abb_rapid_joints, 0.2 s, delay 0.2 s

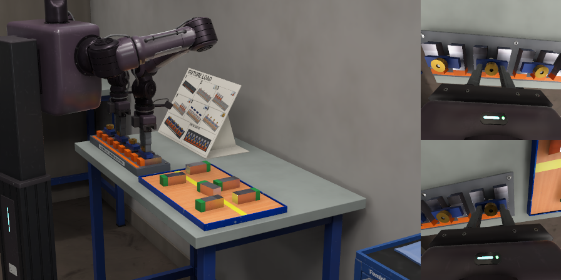R joints 104 26 -121 126 -63 -4 28, 327 -90 66, 0 0 -100, -39 -92 0, 39. L joints 101 36 -117 117 -67 -1 -30, 394 133 67, 0 0 -100, -31 -95 0, 39. Torso joints 789. Base. Camera -1131 -1803 744, 69 66 -28, 69 -72 0
T_ROB_R: MoveAbsJ [104.1,26.5,-120.6,126.3,-63.2,-3.6,28.3], vmax, fine, tool0;
T_ROB_R: g_MoveTo 39.5;
T_ROB_L: MoveAbsJ [100.7,36.3,-117.2,116.6,-67.4,-1.4,-29.9], vmax, fine, tool0;
T_ROB_L: g_MoveTo 38.9;
Set_torso [788.9];
Set_base [0.0,0.0,0.0];

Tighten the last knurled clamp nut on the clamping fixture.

T_ROB_R: MoveAbsJ [109.0,24.1,-125.5,127.0,-57.9,-1.8,-23.8], vmax, fine, tool0;
T_ROB_L: MoveAbsJ [96.3,37.7,-112.0,116.2,-71.5,-3.8,22.6], vmax, fine, tool0;
Set_base [-0.1,0.2,0.0];
